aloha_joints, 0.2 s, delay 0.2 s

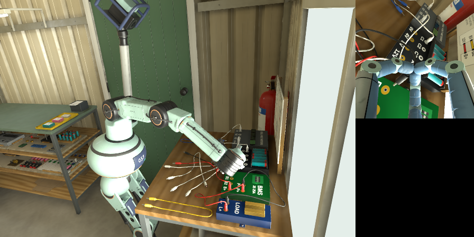R joints 24 72 39 57 99 -45, 616 -68 105, -1 89 -46, 98 9 15, 0, tips 0 -11 133, 7 3 132, -4 3 133. Torso joints 299. Base. Camera 714 -1019 711, -33 86 -39, 94 32 -9
[0.426, 1.259, 0.672, 0.988, 1.725, -0.790, 0.00, 0.000, -0.011, 0.133, 0.007, 0.003, 0.132, -0.004, 0.003, 0.133, 0.299, 0.000, 0.000, 0.000]

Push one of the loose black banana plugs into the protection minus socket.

[0.443, 1.281, 0.673, 0.977, 1.724, -0.817, 0.00, 0.000, -0.005, 0.129, 0.001, 0.000, 0.128, 0.002, -0.001, 0.127, 0.299, 0.000, 0.000, 0.000]
